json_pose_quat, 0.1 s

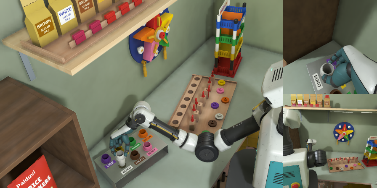R 632 -25 151, -11 46 -88, 98 22 -1, 20, tips 15 22 124, 15 68 125, 7 45 62, -10 43 56, -22 42 51. Base. Camera 119 746 1250, 33 -69 -65, -93 -35 -10
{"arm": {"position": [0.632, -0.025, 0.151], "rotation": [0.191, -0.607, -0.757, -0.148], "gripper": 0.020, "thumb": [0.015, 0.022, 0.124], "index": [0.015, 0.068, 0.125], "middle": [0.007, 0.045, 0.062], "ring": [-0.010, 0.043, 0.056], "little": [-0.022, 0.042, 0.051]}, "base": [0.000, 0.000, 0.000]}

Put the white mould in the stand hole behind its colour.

{"arm": {"position": [0.632, -0.025, 0.139], "gripper": 0.004, "thumb": [0.017, 0.035, 0.122], "index": [0.017, 0.056, 0.122], "ring": [-0.011, 0.043, 0.055]}}
